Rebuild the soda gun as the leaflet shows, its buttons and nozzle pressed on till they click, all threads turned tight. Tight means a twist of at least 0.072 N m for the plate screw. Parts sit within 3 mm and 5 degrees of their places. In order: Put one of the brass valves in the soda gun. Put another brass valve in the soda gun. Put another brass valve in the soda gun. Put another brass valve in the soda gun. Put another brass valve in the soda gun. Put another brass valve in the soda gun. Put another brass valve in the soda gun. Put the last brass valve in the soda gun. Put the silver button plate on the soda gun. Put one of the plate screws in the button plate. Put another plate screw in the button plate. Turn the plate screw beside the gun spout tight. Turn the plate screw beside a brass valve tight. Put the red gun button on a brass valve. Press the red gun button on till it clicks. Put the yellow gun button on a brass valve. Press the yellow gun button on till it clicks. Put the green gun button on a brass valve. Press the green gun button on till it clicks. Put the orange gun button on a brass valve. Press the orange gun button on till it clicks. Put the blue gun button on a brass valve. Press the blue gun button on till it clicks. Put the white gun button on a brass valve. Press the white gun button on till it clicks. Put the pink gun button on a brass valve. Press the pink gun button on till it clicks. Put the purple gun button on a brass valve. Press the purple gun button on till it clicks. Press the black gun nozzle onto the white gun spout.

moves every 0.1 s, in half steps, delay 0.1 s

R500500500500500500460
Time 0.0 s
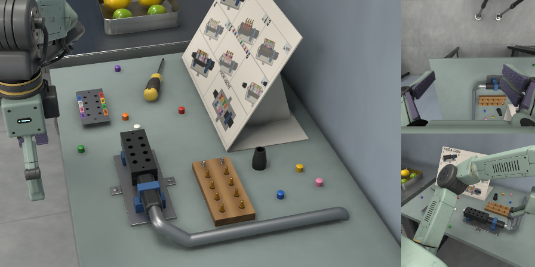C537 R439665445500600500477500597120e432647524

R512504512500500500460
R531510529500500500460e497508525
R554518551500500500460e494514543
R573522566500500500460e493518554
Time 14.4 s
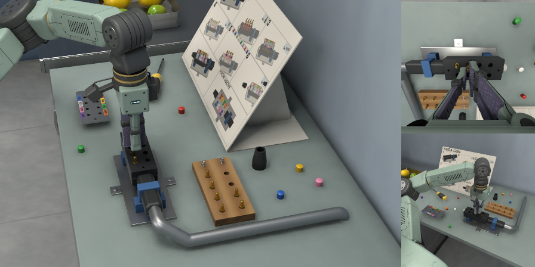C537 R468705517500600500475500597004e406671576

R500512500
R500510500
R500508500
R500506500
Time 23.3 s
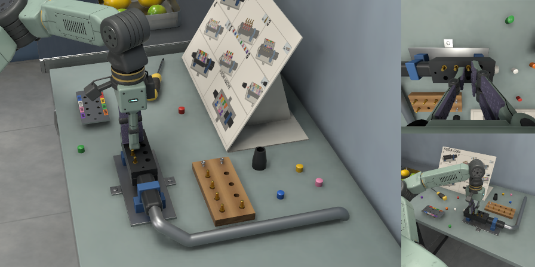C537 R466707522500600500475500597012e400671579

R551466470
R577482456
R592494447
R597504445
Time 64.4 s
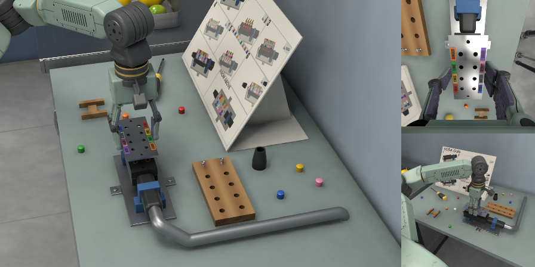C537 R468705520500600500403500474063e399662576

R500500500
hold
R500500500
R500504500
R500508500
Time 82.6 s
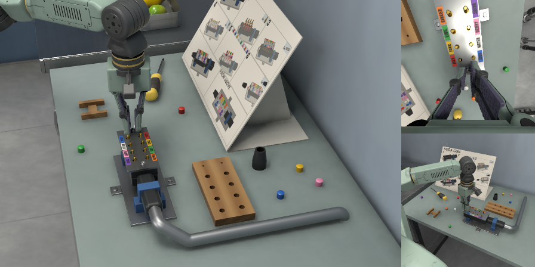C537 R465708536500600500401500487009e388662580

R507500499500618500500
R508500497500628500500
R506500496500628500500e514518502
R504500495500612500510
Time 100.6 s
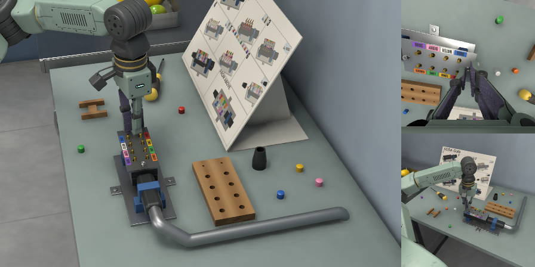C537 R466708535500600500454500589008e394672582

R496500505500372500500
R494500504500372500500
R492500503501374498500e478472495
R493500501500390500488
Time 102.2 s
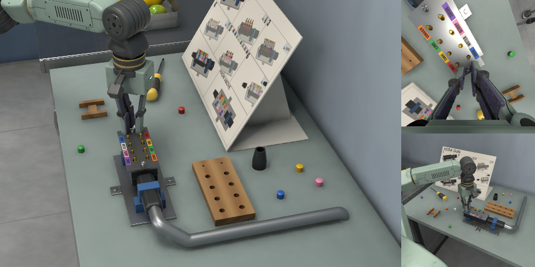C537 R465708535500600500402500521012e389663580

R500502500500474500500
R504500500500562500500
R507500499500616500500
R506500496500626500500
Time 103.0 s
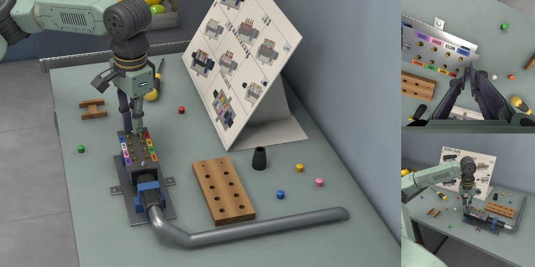C537 R466708535500600500446500584010e393672582

R496502505500384500500e473454492
R494500504500372500500
R492500503500372500500e475462491
R495500502500390500488e486486498
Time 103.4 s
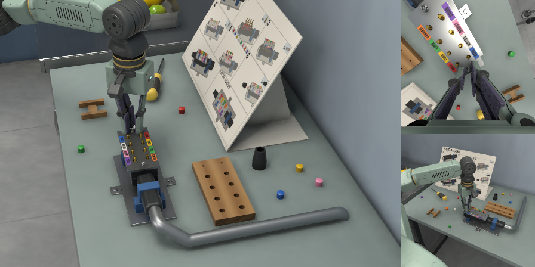C537 R466708535500600500402500522012e390664581

R499500502500470500500
R503500499500564500500
R507500499500616500500
R506500496500626500500e523540508
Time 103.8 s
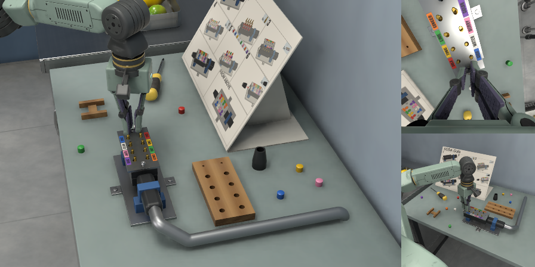C537 R465708536500600500402500520008e390666581

R506500496498628499500e513516501
R504500495498612499510
R501500498500528500504
R499500502500436500500
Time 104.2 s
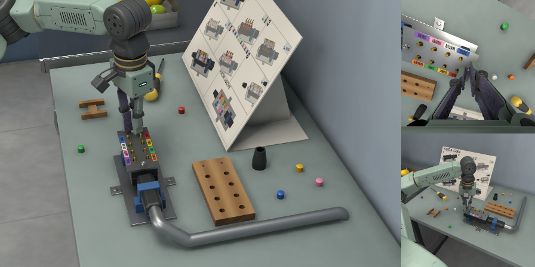C537 R466708535500600500445500584011e393671582

R496500505500386500500
R494500504500372500500e470448489
R493500501500372500500e479466493
R493500501500390500488e487488499
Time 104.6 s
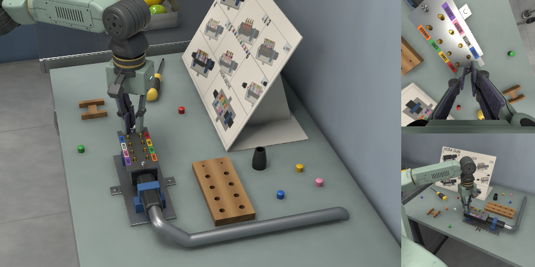C537 R466708535500600500402500522012e390664581

R500500500500472500500
R504500502500562500500
R507500499500616500500
R507500499498628499500
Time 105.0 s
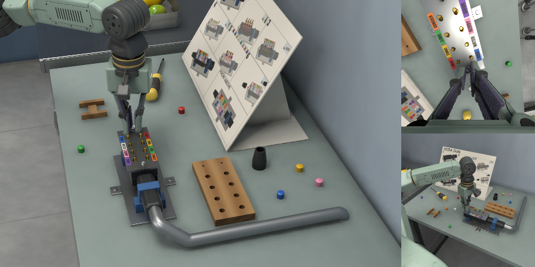C537 R465708535500600500402500519008e390666581

R506500496500630500500e512518503
R506500496500620500500e507504499
R503500497500578500500
hold
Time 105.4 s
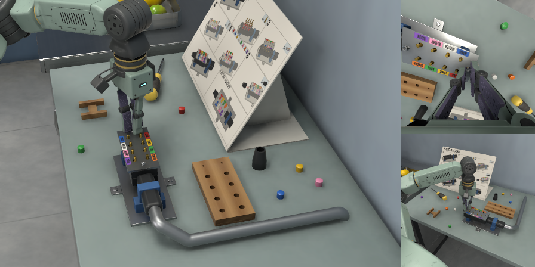C537 R466708535500600500450500587008e393671582

hold
hold
R499500502500450500510
R498500504501400498504
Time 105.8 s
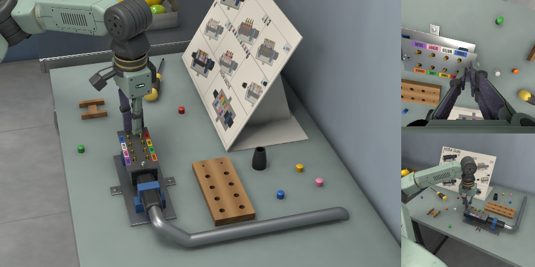C537 R466708535500600500453500588008e394672582

R496500505501374498500
R494500504500372500500
R492500503500372500500e479468493
R495500502500390500488e486482496
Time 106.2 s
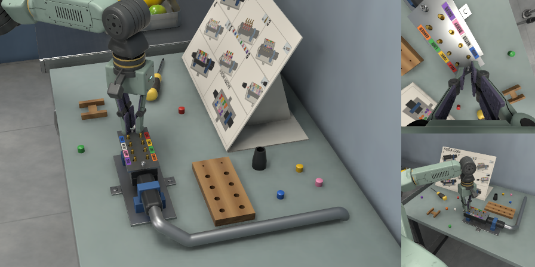C537 R465708535500600500402500522012e389664581

R500500500500472500500
R503500499500562500500
R505500498498614499500
R506500496498626499500
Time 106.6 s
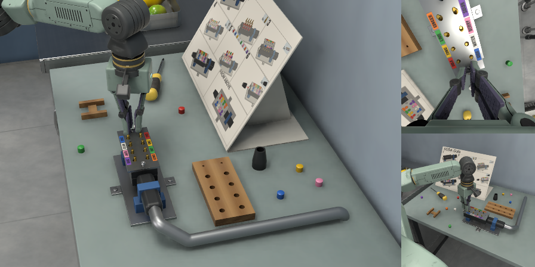C537 R465708536500600500402500520008e389665581

R506500496500626500500e516522503
R504500495500612500510e510504498
R501500498500528500504
R497500501500436500500
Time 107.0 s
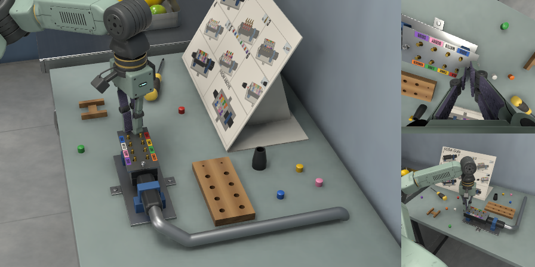C537 R466708535500600500446500584008e393671582

R497500503500384500500
R494500504500374500500
R493502501500370500500e483474494
R493500501500386500488
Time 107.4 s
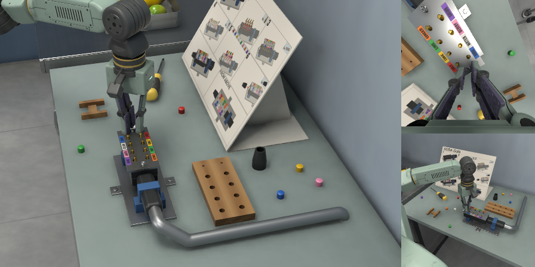C537 R465708535500600500402500522012e389664581

R500500500500472500500
R504500502500564500500
R506500501500616500500
R507500499500626500500
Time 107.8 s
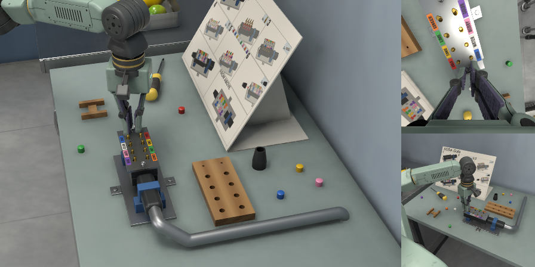C537 R465708535500600500402500520008e389664581

R506500496500626500500e518528504
R506500496500610500510e509510500
R503500499500530500504
R498500504500436500500
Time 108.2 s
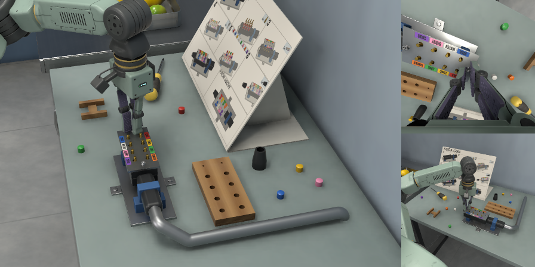C537 R466708535500600500445500584010e393671582

R495502506500384500500
R494500504500372500500
R495500502501374498500e481472494
R493500501500388500488e491492500
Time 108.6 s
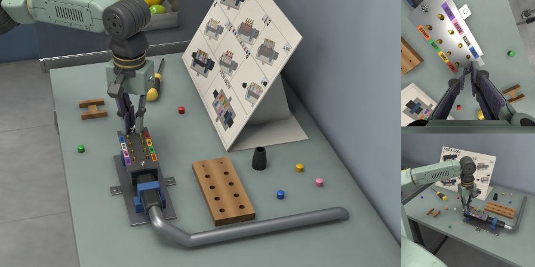C537 R466708535500600500402500521012e389664580

R498500499500474500500
R504500500500564500500
R507500499500616500500
R508500497500628500500e525546509
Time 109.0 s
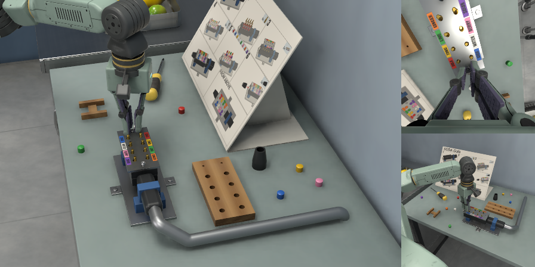C537 R465708536500600500402500519008e390666581

R506500496500630500500e514522502
R504500495498608499510e505500498
R501500498500526500504
R499502502500436500500e479462493
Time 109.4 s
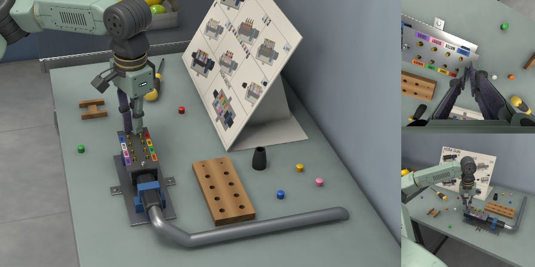C537 R466708535500600500445500584011e393671582

R496502505500384500500
R493500506500372500500e476466494
R492500503500372500500e484480497
R495500502500386500488e489490500
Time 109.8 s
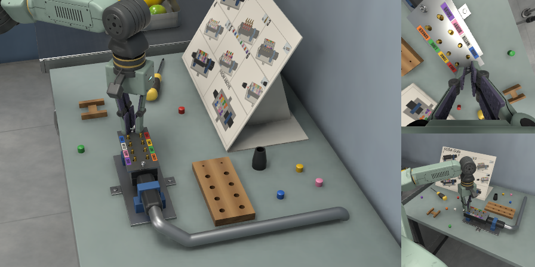C537 R465708536500600500402500521012e389663580

R500500500500474500500
R503500499500564500500
R505500498500614500500
R506500496500626500500
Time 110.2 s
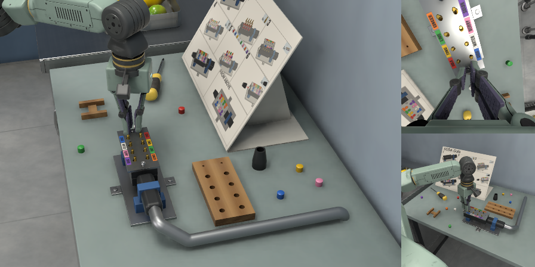C537 R465708536500600500402500519008e390665581

R506500496498630499500e516524503
R504500495497620501500
R502500496500576500500
R501500498500532500500
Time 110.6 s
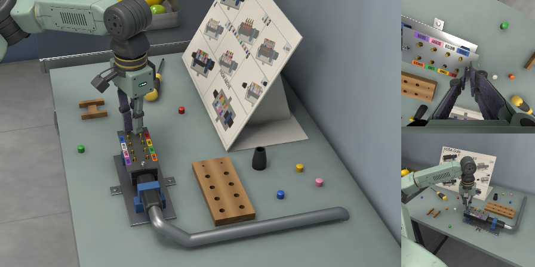C537 R467708535500600500449500586008e393672582

R501500498500506500500
hold
R500500500500492500510
R499500502500450500504e486476496
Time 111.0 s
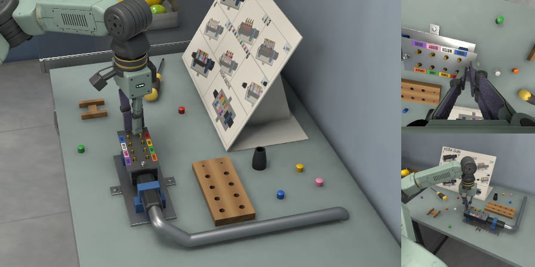C537 R467708535500600500455500589007e394673582

R497500503500404500500
R494500504500376500500
R494502504500372500500
R494500504500374500500e478470495
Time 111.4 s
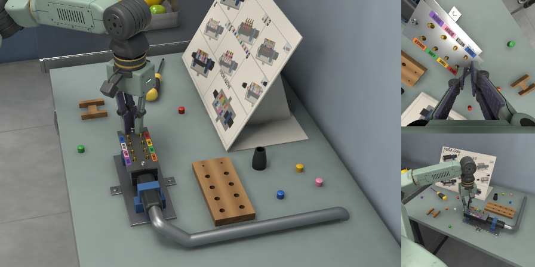C537 R466708535500600500409500542012e391666581

R494500504500390500488e486486498
R500500500500472500500
R503500499500564500500
R505500498500616500500
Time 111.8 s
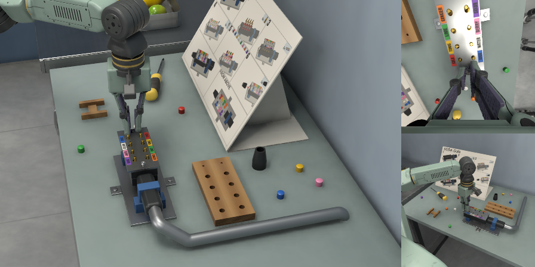C537 R465708536499600500400499498008e388663580

R506500496498628499500
R506500496498630499500e514520504
R504500495500614500510
R501500498500530500504e497488497
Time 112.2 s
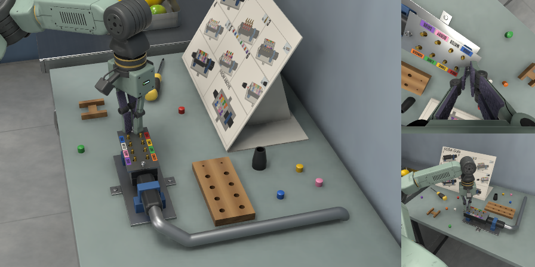C537 R466708535500600500435500576007e393671582

R497500501500436500500
R494502504500384500500
R494500504500370500500
R494500504500370500500e480474495
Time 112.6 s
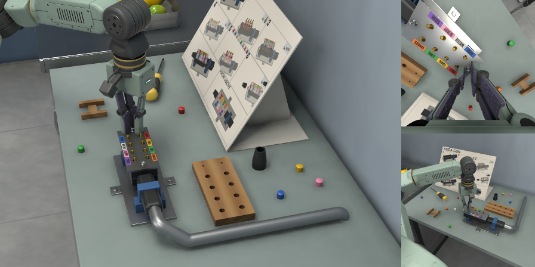C537 R466708535500600500410500544012e391666581

R495500502500388500488
R498502499500472500500
R503500499500562500500
R507500499500616500500
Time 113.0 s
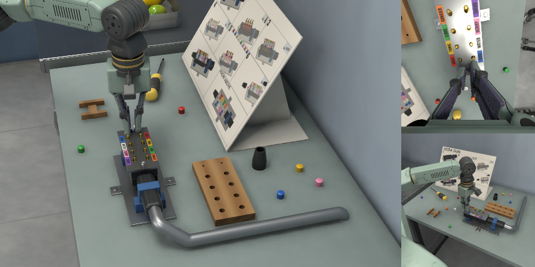C537 R465708536500600500400500498008e388662580

R508500497498628499500
R506500496498630499500e520530505
R504500495500610500510e509508500
R501500498500528500504
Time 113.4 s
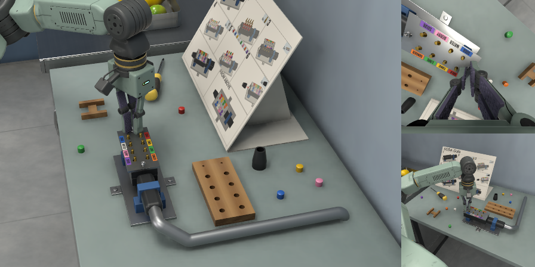C537 R466708535500600500435500576008e393671582

R499500502500438500500
R496500505500386500500
R494500504500374500500
R492500503501370498500e478472495
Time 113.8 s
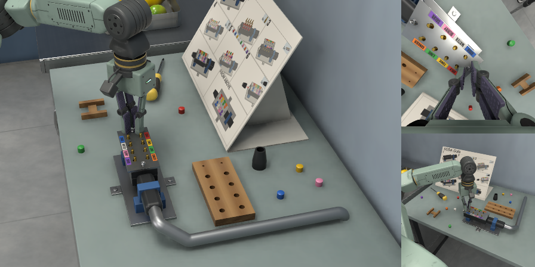C537 R466708535499600500410499543012e391666581

R493500501501388498488
R498500499498472499500
R504500500500564500500
R507500499499618502500
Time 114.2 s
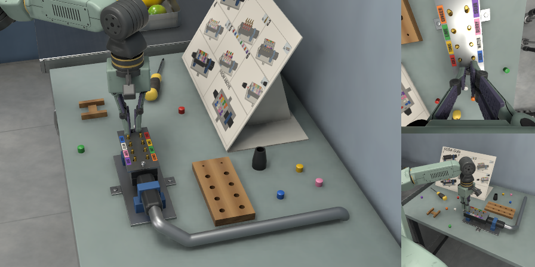C537 R465708536500600500400500498008e388662580

R508500497500628500500
R506500496500630500500e517528506
R504500495500610500510e509508500
R501500498500528500504
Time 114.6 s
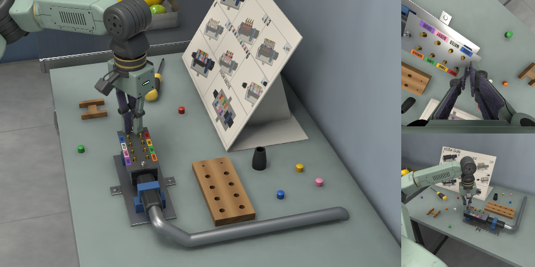C537 R466708535500600500435500576008e393670582

R499500502498436499500
R496500505500384500500
R494500504500374500500
R492500503500372500500e480474495
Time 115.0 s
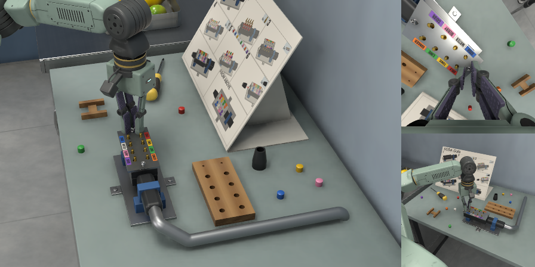C537 R466708535500600500410499544012e391666581

R493500501500386500488e488494501
R500502500500472500500
R504500500500564500500
R507500499500618500500
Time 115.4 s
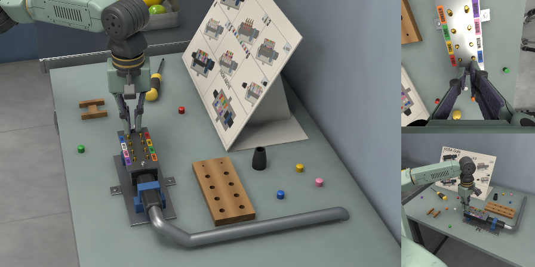C537 R465708536500600500400500498008e389663581

R508500497500630500500e525544509
R506500496500628500500e514518502
R504500495498618499500
R503500497498578499500
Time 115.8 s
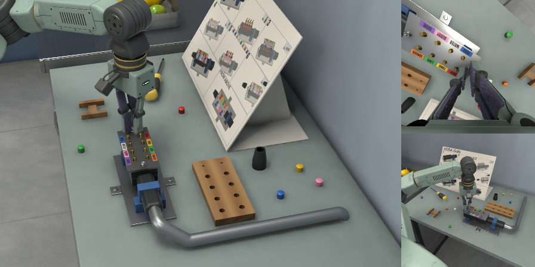C537 R466708535500600501435499576008e393671582

R503500499500532500500
R501500498500506500500
hold
R500500500500492500510
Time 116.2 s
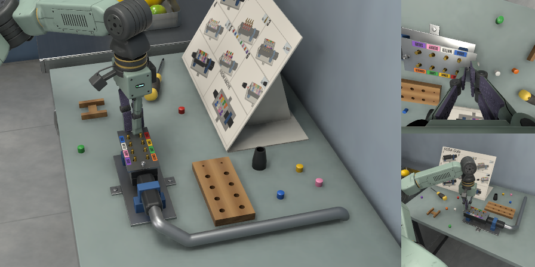C537 R466708535500600500455500589008e394673582

R499500502500450500504
R498500504500404500500e476460494
R496500505500376500500
R493500506500372500500
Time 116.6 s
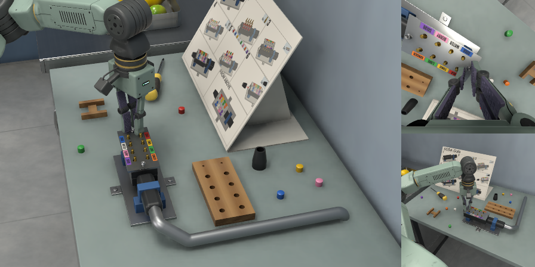C537 R466708535500600500422500562012e393670582

R492500503500372500500e476466494
R493500501500388500488e487486499
R498500499500460500500
R503502499500544500500
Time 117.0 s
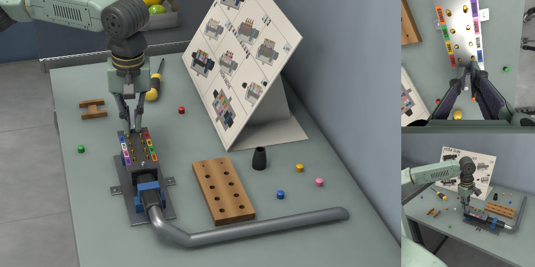C537 R465708536500600500401500486008e388662580

R504502500500592500500
R505502498500596500500
R503502499500564500500
hold
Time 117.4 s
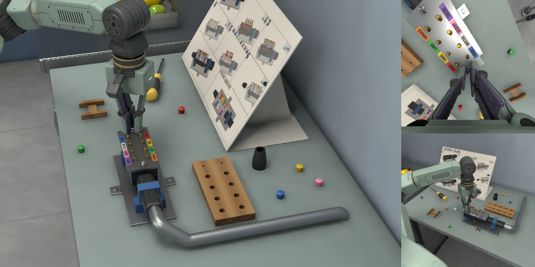C537 R466708535500600500409500542008e392669582

hold
hold
R503500499500534500500
R503500497500570500500e503500499
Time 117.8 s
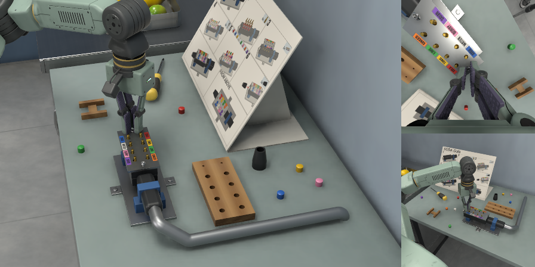C537 R466708535500600500412500547007e392670582

R504500495500588500500e503500499
R503500497500572500510
R500500500500504500504
R497500503500426500500
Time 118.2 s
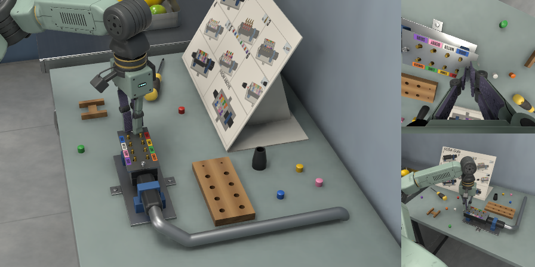C537 R467708535500600500447500585010e393671582

R494500504500382500500e474452490
R494500504498372499500
R495500502498372499500e481470494
R495502502500388500488e490488498
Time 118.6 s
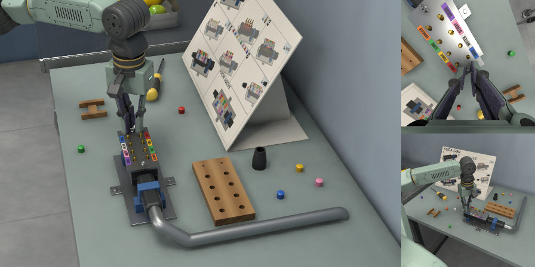C537 R465708536500600500402500521012e389664581

R500502500500474500500
R504500500500564500500
R507500499500616500500
R506500496500620500500
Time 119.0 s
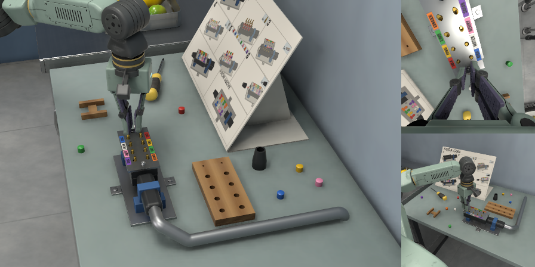C537 R465708536500600500402500520008e389665581

R503500497500578500500
hold
R500500500500506500500
hold
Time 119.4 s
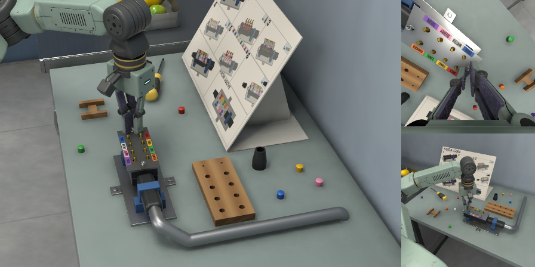C537 R466708535500600500421500561008e393672582

hold
R503500497500548500500e497488497
R504500495500582500510e501494498
R501500498500526500504
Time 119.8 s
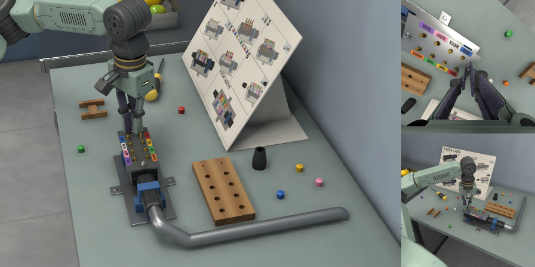C537 R466708535500600500435500576008e393671582

R499500502500436500500
R496500505500384500500
R493500506500372500500e470450489
R492500503500374500500e479470493
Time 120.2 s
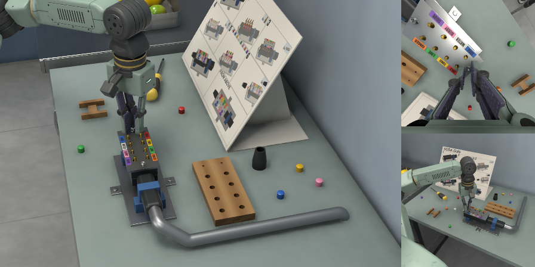C537 R466708535500600500409500543012e391667581

R493500501500388500488e486486498
R498502499500462500500
R503500499500546500500
R504500500500592500500
